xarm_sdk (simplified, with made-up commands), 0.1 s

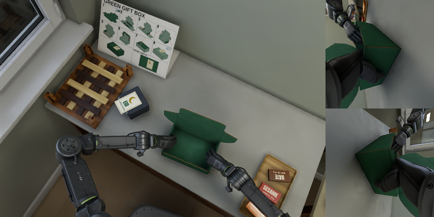R 494 -122 31, 57 4 -82, 4 100 9, 5, tips 12 31 102, 17 49 104, 3 49 104, -10 49 102, -23 51 92. L 508 103 24, 58 -2 -82, 7 100 3, 4, tips 10 -31 103, 18 -48 104, 3 -48 104, -10 -49 102, -23 -48 92. Base. Camera 154 18 1316, 36 12 -93, 31 -95 0
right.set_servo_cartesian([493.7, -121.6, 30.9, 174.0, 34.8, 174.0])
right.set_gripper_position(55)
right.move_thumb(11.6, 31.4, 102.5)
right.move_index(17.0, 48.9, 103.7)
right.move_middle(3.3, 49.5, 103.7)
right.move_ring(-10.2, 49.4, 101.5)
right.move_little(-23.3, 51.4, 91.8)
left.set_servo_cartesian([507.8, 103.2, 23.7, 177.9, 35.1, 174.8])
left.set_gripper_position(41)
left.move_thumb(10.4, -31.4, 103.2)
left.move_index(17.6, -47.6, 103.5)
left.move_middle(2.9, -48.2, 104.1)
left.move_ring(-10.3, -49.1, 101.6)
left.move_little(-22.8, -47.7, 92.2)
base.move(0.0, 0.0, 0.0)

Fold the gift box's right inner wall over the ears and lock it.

right.set_servo_cartesian([493.0, -120.3, 25.5, 169.0, 34.8, 174.9])
right.set_gripper_position(3)
right.move_thumb(17.6, 43.4, 98.5)
right.move_index(17.0, 45.4, 102.2)
right.move_middle(3.3, 47.0, 102.2)
right.move_ring(-9.8, 46.1, 100.2)
right.move_little(-23.2, 51.8, 91.8)
left.set_servo_cartesian([509.1, 103.7, 20.9, 178.3, 35.4, 174.8])
left.set_gripper_position(0)
left.move_thumb(14.4, -58.3, 90.0)
left.move_index(16.8, -34.4, 97.1)
left.move_middle(3.5, -41.5, 101.0)
left.move_ring(-10.1, -47.1, 100.5)
left.move_little(-22.7, -45.4, 91.0)
base.move(0.0, 0.1, 0.0)
